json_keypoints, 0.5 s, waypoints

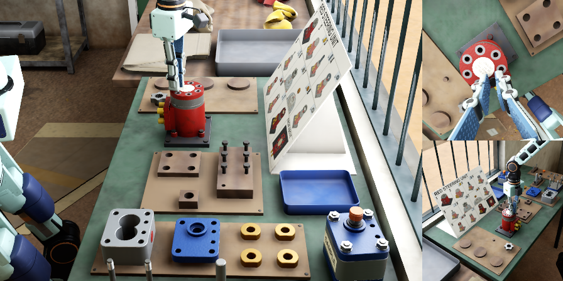R 461 55 969, 0 1 -100, -56 -83 0, 12. Base. Camera 314 -1095 1527, 16 83 -53, 98 -21 -2
{"arm": {"points": [461.5, 54.2, 1088.5, 470.0, 68.4, 968.6, 451.9, 41.8, 968.5]}, "base": [0.0, 0.0, 0.000]}

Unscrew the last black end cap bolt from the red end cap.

{"arm": {"points": [461.2, 62.2, 1089.7, 453.2, 73.5, 969.7, 468.7, 50.9, 969.7]}, "base": [-0.1, 0.1, 0.000]}
